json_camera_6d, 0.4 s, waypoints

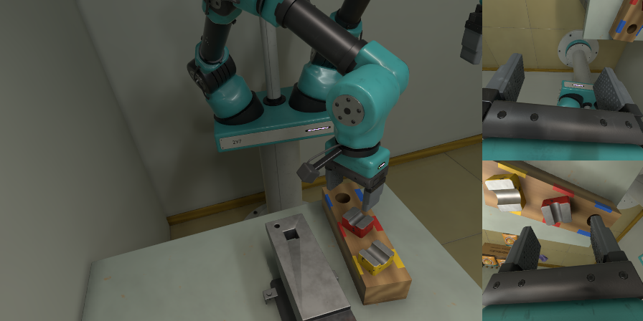R 206 56 601, 14 78 61, -61 -42 68, 68. L 432 -185 534, 14 78 60, -99 15 4, 94. Camera 1420, -14 -78 -60
{"right": {"position": [0.206, 0.056, 0.601], "rotation": [-0.781, 0.463, -0.419, -0.609, -0.416, 0.676], "gripper": 0.068}, "left": {"position": [0.432, -0.185, 0.534], "rotation": [0.064, 0.602, -0.796, -0.988, 0.153, 0.036], "gripper": 0.094}}

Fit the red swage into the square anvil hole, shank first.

{"right": {"position": [0.224, 0.080, 0.619], "rotation": [-0.792, 0.456, -0.407, -0.595, -0.424, 0.683], "gripper": 0.068}, "left": {"position": [0.433, -0.185, 0.534], "rotation": [0.064, 0.602, -0.796, -0.988, 0.153, 0.036], "gripper": 0.094}}
